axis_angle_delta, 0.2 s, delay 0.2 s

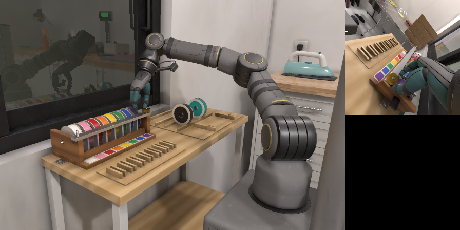R 499 31 75, 0 0 -100, -9 100 0, 19, tips 13 17 105, 12 60 105, 5 36 63. Base. Camera -76 667 322, 55 -78 -30, -81 -58 2

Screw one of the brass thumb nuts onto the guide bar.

position: -1.9 -0.5 0.0; rotation: 0.53 -0.73 -0.43 0.2; gripper: 1.9; thumb: 0.1 0.0 0.0; index: 0.1 0.1 0.0; middle: 0.0 0.0 -0.1
base: 0.0 0.0 0.0
